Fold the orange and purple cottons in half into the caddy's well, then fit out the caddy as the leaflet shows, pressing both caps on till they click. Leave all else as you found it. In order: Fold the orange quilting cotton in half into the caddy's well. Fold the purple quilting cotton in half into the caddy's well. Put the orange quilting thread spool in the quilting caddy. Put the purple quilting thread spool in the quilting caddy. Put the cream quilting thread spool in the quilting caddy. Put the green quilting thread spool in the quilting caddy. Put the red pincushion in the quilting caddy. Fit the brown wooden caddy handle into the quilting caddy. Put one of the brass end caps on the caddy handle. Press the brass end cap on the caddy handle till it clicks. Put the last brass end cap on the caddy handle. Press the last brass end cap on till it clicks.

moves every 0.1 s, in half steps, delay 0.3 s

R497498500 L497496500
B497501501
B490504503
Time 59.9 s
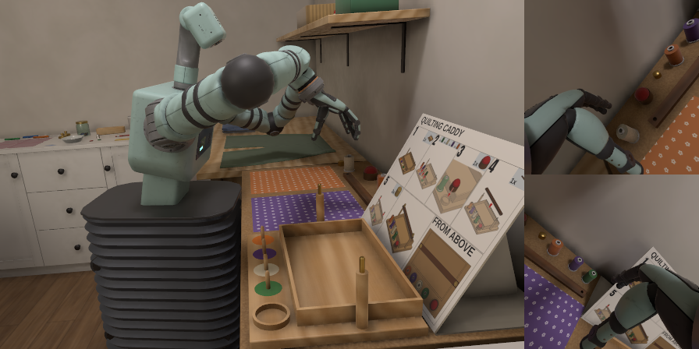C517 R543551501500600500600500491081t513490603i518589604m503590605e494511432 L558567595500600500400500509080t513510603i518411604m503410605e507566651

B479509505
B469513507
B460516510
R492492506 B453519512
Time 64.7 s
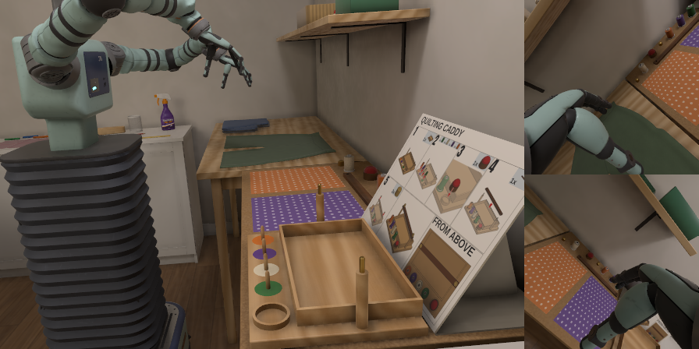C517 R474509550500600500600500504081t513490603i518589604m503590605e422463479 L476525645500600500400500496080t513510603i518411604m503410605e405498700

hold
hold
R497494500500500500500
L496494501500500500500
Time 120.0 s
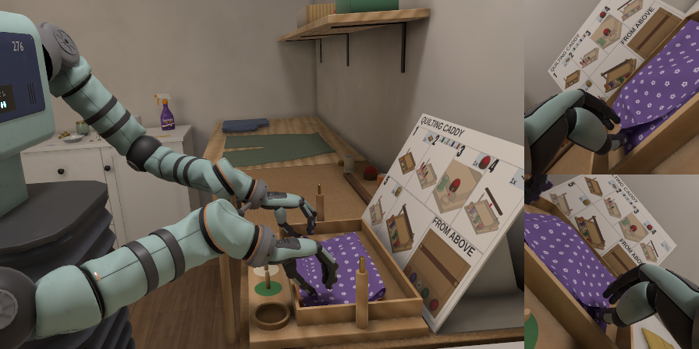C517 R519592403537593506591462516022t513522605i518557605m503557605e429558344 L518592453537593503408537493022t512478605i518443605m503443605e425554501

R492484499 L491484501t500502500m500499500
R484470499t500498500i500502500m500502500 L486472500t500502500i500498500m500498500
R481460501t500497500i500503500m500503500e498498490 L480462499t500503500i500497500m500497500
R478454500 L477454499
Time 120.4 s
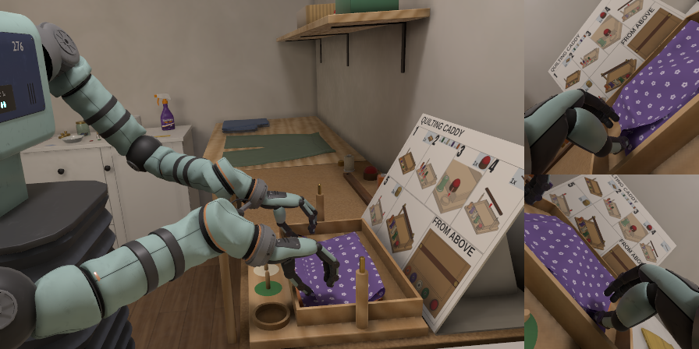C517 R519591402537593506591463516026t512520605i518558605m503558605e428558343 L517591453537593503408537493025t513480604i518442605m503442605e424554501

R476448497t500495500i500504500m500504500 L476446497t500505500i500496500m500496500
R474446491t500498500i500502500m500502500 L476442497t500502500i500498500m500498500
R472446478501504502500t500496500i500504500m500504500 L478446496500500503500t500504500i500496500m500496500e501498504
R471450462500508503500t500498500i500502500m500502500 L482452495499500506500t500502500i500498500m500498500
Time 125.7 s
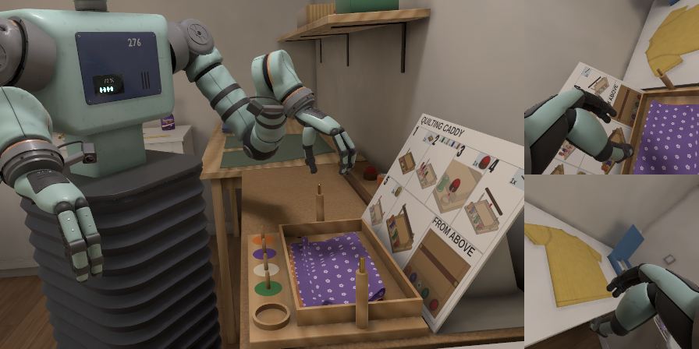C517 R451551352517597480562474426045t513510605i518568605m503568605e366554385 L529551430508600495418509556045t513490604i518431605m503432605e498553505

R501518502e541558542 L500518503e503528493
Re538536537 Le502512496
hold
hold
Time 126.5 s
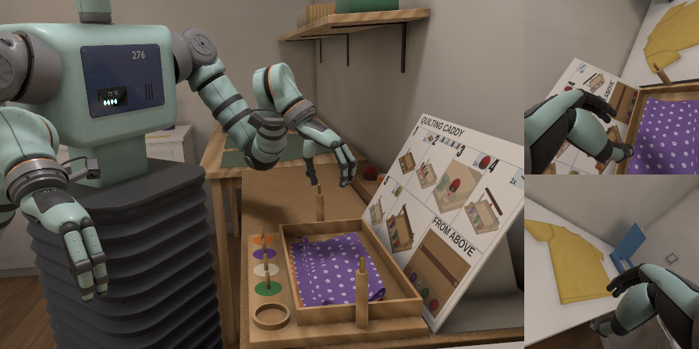C517 R451556352517596480562474426045t513510605i518568605m503568605e376568396 L529556431508600495418509556045t513490604i518431605m503432605e498560505

L524508573501486502500
R498496504 L529514590500484503500
L534518598501484504500e492512572
L537518599502484503500e494506575
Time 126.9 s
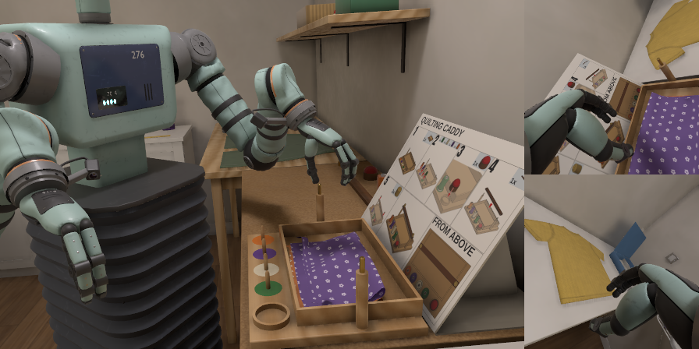C517 R451557352516597480562474426045t513510605i518568605m503568605e376568396 L531557435507600495416509554045t513490604i518431605m503432605e497561508

L539518597502484503500e492502576
L539520597502484503500e489498576
L540520596501484502500e488494577
L540520596501486502500
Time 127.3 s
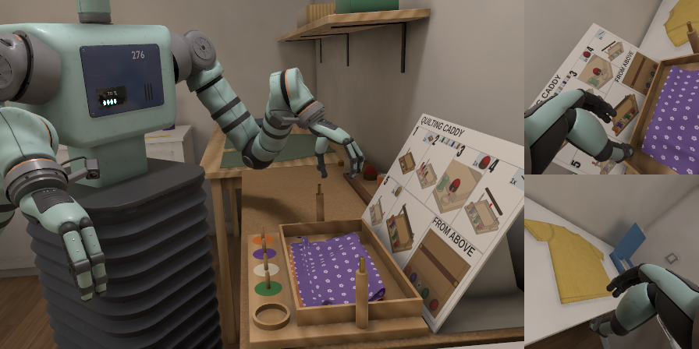C517 R451556352517597480562474426045t513510605i518568605m503568605e376568396 L539562458505600497409506542045t513490604i518431605m503432605e495563528

L542520595503488500500
L542520595503488500500
L544520594501488502500
L545520593501488502500
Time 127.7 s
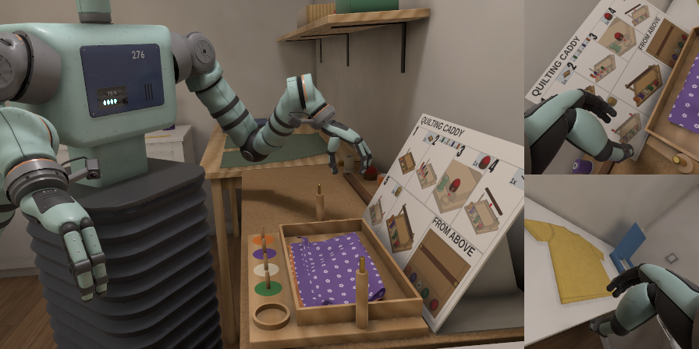C517 R451556352517597480562474426045t513510605i518568605m503568605e376568396 L549567480503600498405504532045t513490604i518431605m503432605e492561544

L545520593501490502500
L545520593501490502500
L547520592503490500500
L549520591503492500500
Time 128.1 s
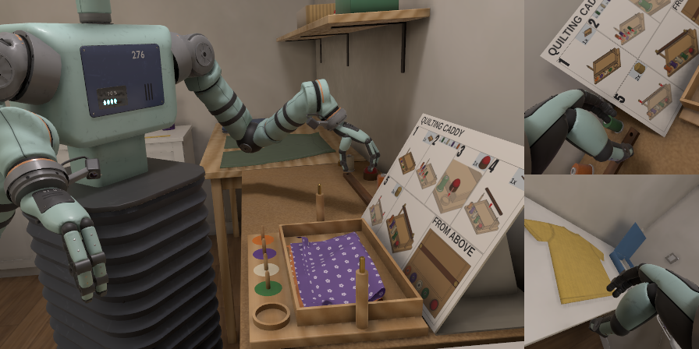C517 R451557352516597480562474426045t513510605i518568605m503568605e376568396 L559572500502600499403502524045t513490604i518431605m503432605e489557557

L550518589500494500500
L552518588500494500500
L553518583502494499500
L551518577502494499500
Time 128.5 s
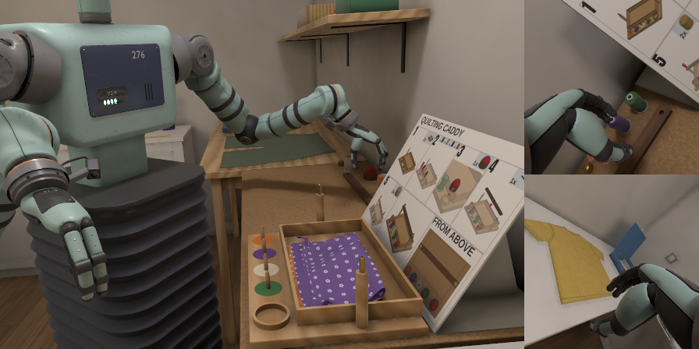C517 R451557352516597480562474426045t513510605i518568605m503568605e376568396 L569576518500600500402500518045t513490604i518431605m503432605e488554563

L541514559
L527512539
L514504520
hold
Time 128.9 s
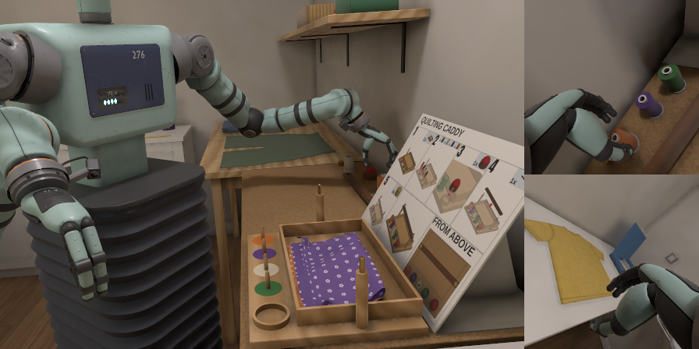C517 R451556352516596480562474426045t513510605i518568605m503568605e376568396 L582582538500600499401500514045t513490604i518431605m503432605e491549566

hold
hold
hold
hold
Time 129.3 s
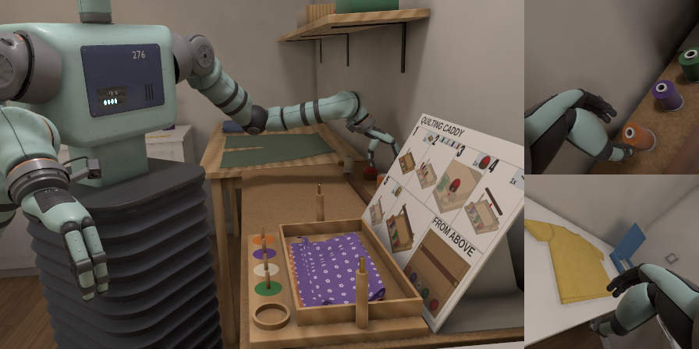C517 R451556352516597480562474426045t513510605i518568605m503568605e376568396 L585583542500600500401500514045t513490604i518431605m503432605e492548566

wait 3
L499512496
L500528493
L499534496
L497536500
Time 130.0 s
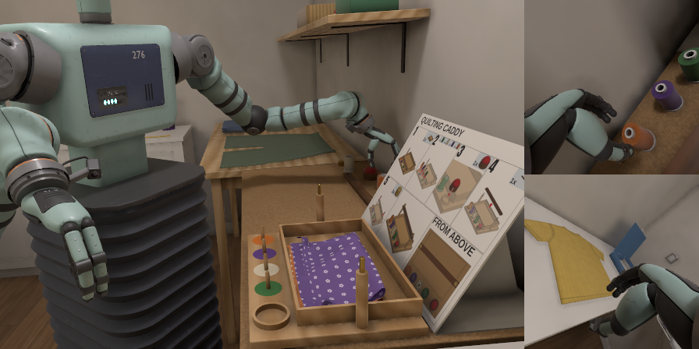C517 R451556352516597480562474426045t513510605i518568605m503568605e376568396 L585583542500600500401500513045t513490604i518431605m503432605e492549566

L497534500
L497528500
L497514500
hold
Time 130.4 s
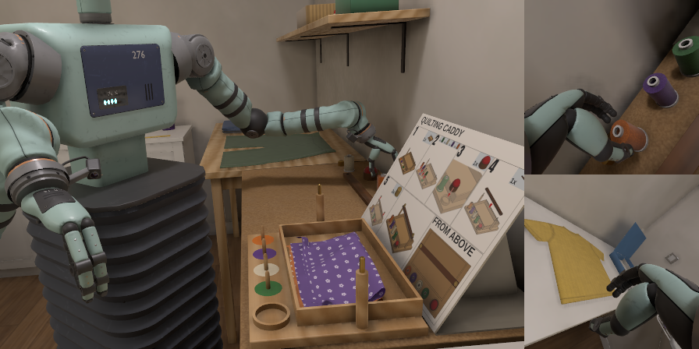C517 R451557352516597480562474426045t513510605i518568605m503568605e376568396 L585592541500600500401500514045t513490604i518431605m503432605e492551563

hold
Lt500497500i500503500m500503500
Lt500495500i500505500m500505500
Lt500495500m500505500
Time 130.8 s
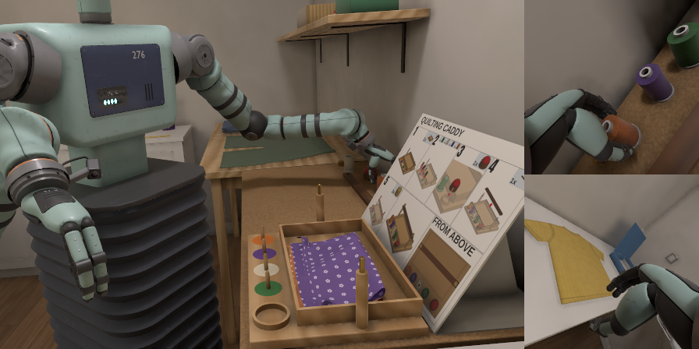C517 R451556352516597480562474426045t513510605i518568605m503568605e376568396 L585595541500600500401500513045t513490604i518431605m503432605e491552563

Lt500495500i500505500m500505500
Lt500496500i500505500m500505500
Lt500496500i500505500m500505500
Lt500496500i500506500m500505500
Lt500501500i500506500m501500500
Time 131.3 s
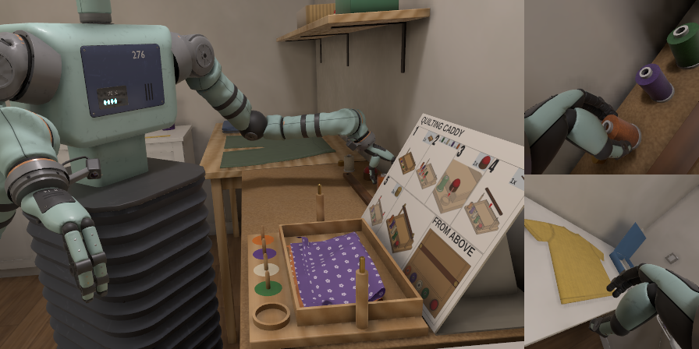C517 R451557352516597480562474426045t513510605i518568605m503568605e376568396 L585595541500600500401500513035t513485605i518437605m503437605e491552563

Lt500496499i500502499m500501499
Lt501490498i499504499m500502499
Lt501486497i499505498m500504499
Lt501490498i499505499m500503499
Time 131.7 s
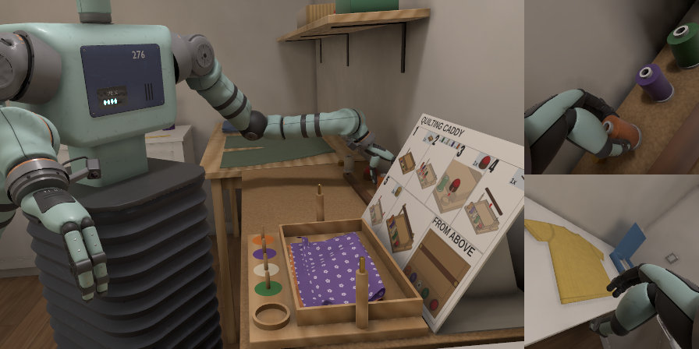C517 R451557352516597480562474426045t513510605i518568605m503568605e376568396 L585595541500600500401500513030t513484605i518442606m504440606e491552563

Li500506499m500504499
hold
Lt500491499
hold
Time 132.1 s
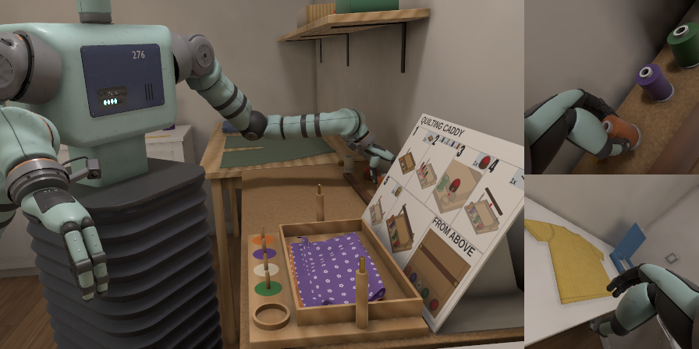C517 R451556352516597480562474426045t513510605i518568605m503568605e376568396 L585595541500600500401500513028t513482604i518441605m503440605e491552563

hold
L490480492500504500500
L476464480500512500500
L455460463500522500500e477502516
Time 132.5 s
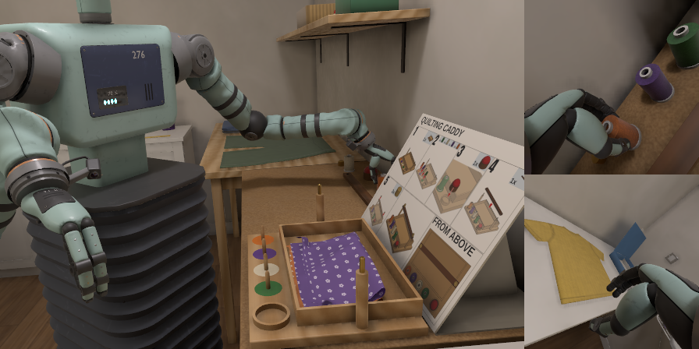C517 R451557352516597480562474426045t513510605i518568605m503568605e376568396 L585595541500600500401500513028t513482605i518442606m503441605e491552563

L436462447500530500500t500489497i499506498
L427468437500534500500t500488497i499507498m501505499
L424472433498534501500t500486497i500508498
L421476433500536503500
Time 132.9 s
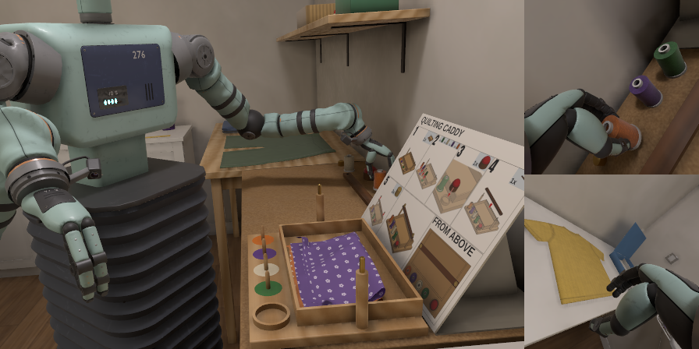C517 R451556352516597480562474426045t513510605i518568605m503568605e376568396 L580590536500600500403500522028t513482605i518442606m503441605e488552565

L421478433500536503500t501487497i500508498
L421480433498536501500m500506498e480500509
L421482433498536501500e482502505
L420484431498536501500e489500505
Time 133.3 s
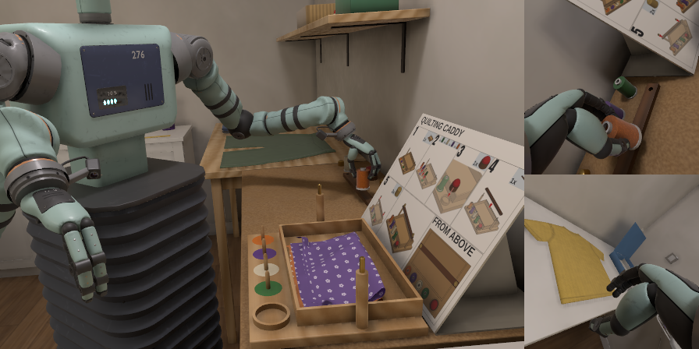C517 R451557352516597480562474426045t513510605i518568605m503568605e376568396 L562584520500600501413500549028t512482604i518442605m504441606e481551571

L421484433498536501500e495500503
L421486433498536501500e500502500
L421488433501536502500e504502495
L420488431501536502500e508504490
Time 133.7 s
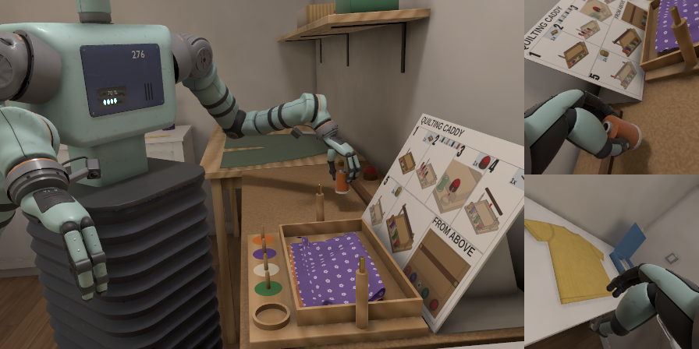C517 R451557352516597480562474426045t513510605i518568605m503568605e376568396 L545581506501600500429500571028t513482604i518442605m504441605e477552572

L420488431498536501500e510508486
L420492431498536501500e513512481
L420492434498536501500e517514476
L421492433498536501500e520516469
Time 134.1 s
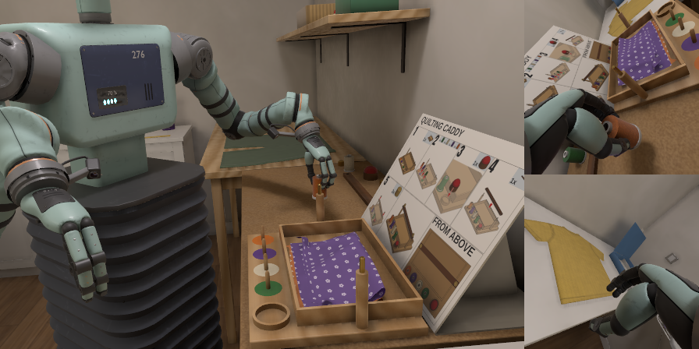C517 R451556352516597480562474426045t513510605i518568605m503568605e376568396 L528578491500600501450500587028t513482604i518442605m504441605e479553570

L421496433498536501500e521520461
L423498435498534501500e521520456
L429500440500532503500e518522453
L442504452501526502500
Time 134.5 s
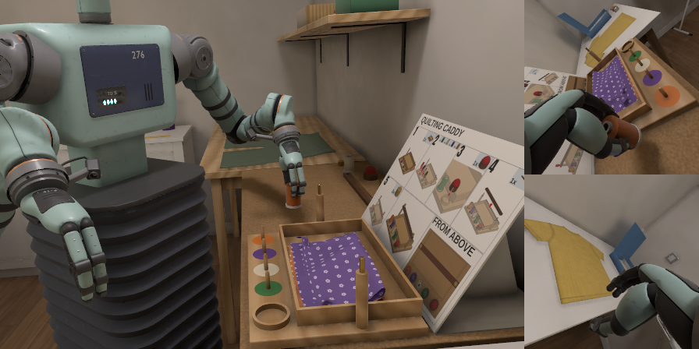C517 R451556352516597480562474426045t513510605i518568605m503568605e376568396 L511578477501600500475500597028t513482604i518442605m504441605e482556563

L460506467500520500500
L479502483
hold
hold
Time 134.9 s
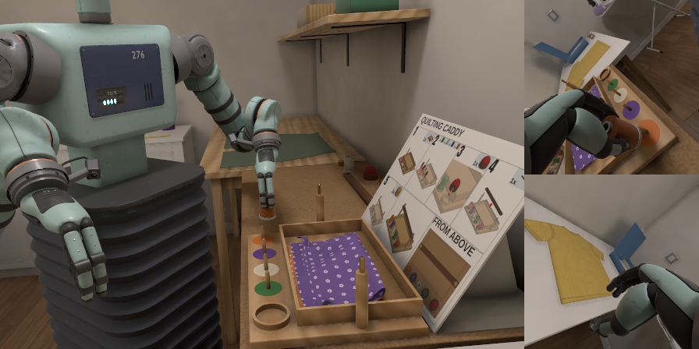C517 R451557352516597480562474426045t513510605i518568605m503568605e376568396 L497579465500600501496499600028t513482604i518442605m504441605e485560554

hold
hold
hold
L501498502
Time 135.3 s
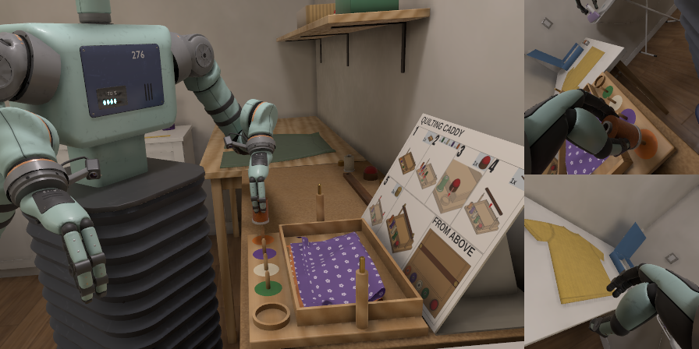C517 R451557352516597480562474426045t513510605i518568605m503568605e376568396 L495579464500600500499500600028t513482604i518442605m504441605e485561554

hold
L500498503
hold
hold
L498502501499500498500
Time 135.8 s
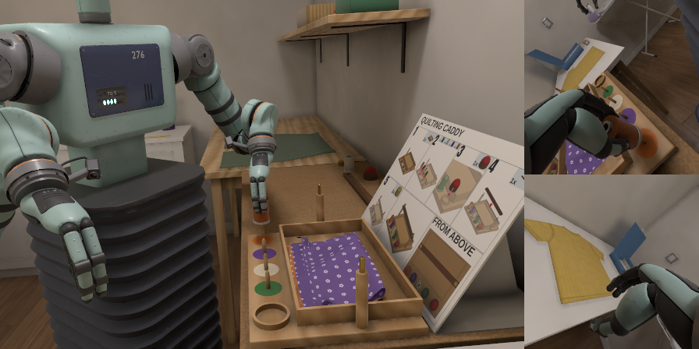C517 R451557352516597480562474426045t513510605i518568605m503568605e376568396 L496579464500600500499500600028t513482604i518442605m504441605e485561554

L498508501
L497512502499500498500
L497516502
L498522501
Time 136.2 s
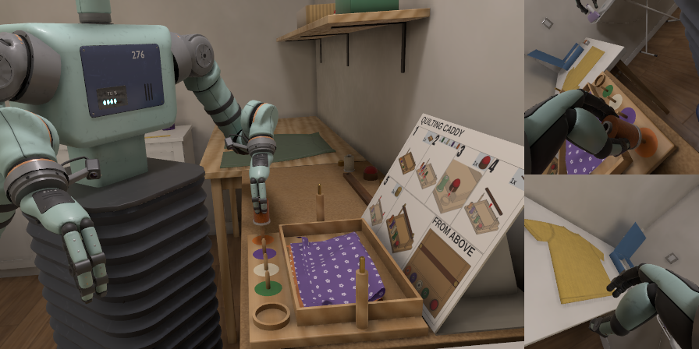C517 R451557352516597480562474426045t513510605i518568605m503568605e376568396 L496581464501600500499500600028t513482604i518442605m504441605e484561555

L498526501
L498532501e474508501
L498534501e474508501
L498522501e484504501
